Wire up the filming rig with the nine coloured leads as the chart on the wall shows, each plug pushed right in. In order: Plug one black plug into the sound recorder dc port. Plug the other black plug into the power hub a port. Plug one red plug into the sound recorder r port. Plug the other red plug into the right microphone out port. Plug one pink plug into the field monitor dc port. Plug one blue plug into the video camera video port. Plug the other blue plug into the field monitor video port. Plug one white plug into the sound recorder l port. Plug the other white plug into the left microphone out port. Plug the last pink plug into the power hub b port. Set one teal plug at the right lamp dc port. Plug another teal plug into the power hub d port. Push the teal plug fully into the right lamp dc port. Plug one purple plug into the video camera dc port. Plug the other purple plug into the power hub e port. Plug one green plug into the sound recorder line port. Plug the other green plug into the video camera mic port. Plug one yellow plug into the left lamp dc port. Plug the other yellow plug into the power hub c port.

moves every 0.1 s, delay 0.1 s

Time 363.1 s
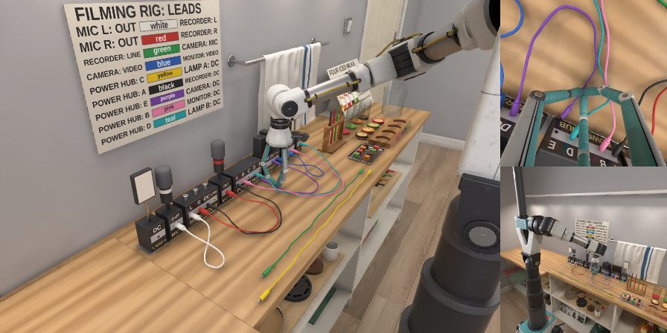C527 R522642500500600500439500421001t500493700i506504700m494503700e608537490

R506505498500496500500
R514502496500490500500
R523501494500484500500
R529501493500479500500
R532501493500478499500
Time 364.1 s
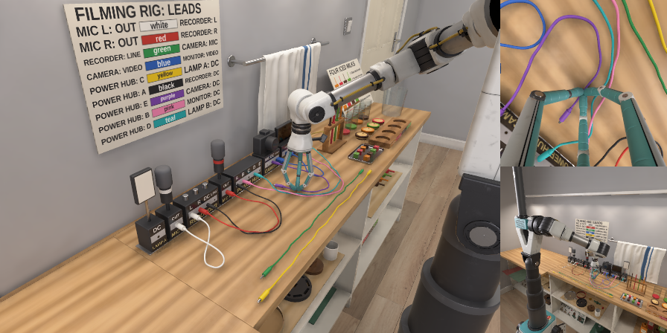C527 R540643497500600500480500402001t500493700i505504700m494503700e623532492

R501471498500498500500
R500471499
R501477498
R500485499
R500493499
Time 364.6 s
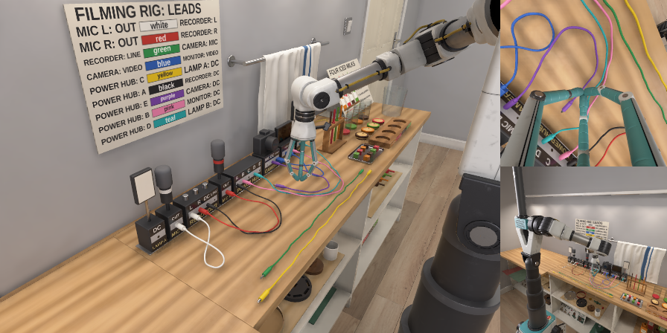C527 R540632497500600500482500402001t500493700i505504700m494503700e626528494

hold
hold
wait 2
R493499499500503500500
R484499500500506500500
R473499502500510500500
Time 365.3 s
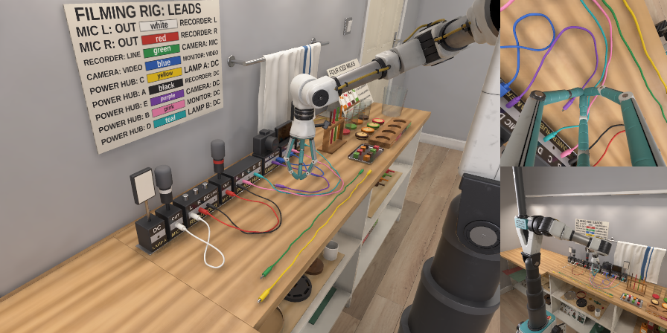C527 R538632497500600500479500402001t500493700i505504700m494503700e624528494

R467499503500512500500
R468499502500512500500e470506499
R475498501501510500500
R486498501
hold
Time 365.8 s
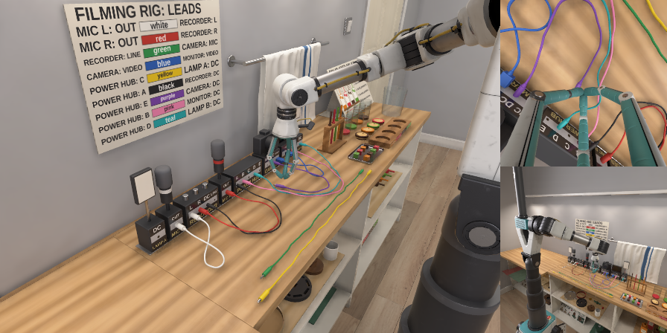C527 R526632498500600500464500407001t500493700i505504700m494503700e614531493

hold
R500499499500500500500
hold
hold
Rt500497499
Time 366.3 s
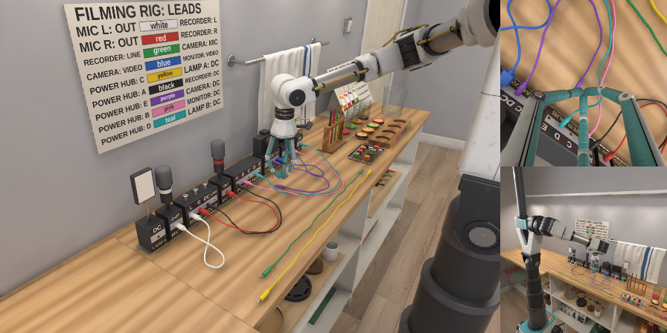C527 R525632498501600500463500407001t500493700i505504700m494503700e612531493

hold
Rt500496499
Rt500494500
Rt500494500
Rt500493501
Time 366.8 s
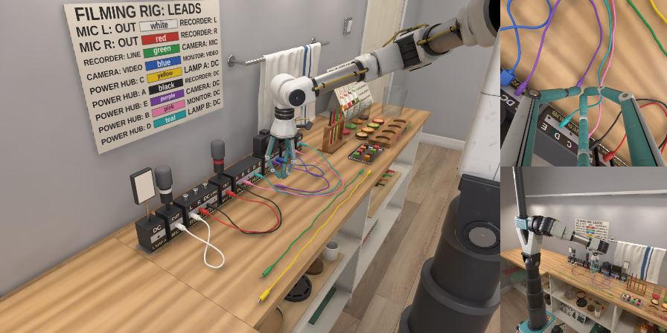C527 R525632498500600500463500407006t500486699i506504700m494503700e612531493

Rt500493501
Rt500492501
hold
hold
hold
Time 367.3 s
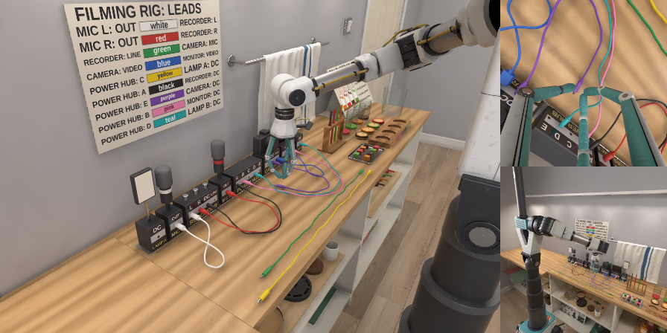C527 R525632498501600500463500407012t500476700i506504700m494503700e612531493

R500504498
R500510499
R500518499
R500522499
R501522498
R501518499
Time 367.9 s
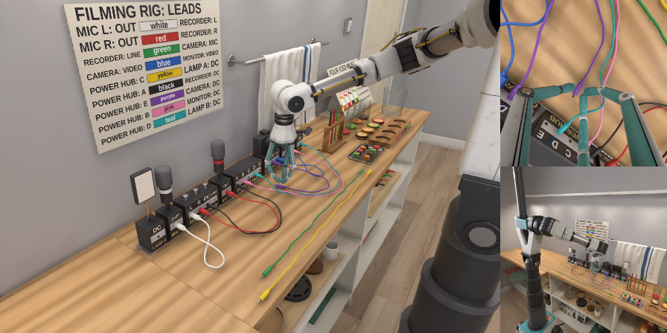C527 R525638498501600500463500407012t500476700i506504700m494503700e611534492

R501513499
R500509499
R500504498
hold
Rm500501500
